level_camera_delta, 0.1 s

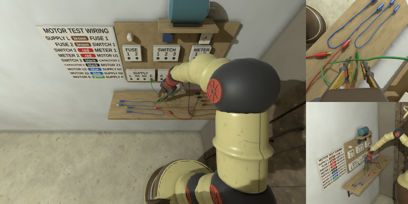R 63 687 543, -21 96 21, -68 -29 67, 25. Base. Camera 742, 0 81 59, 100 0 0

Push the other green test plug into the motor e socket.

R500500500 B500500500
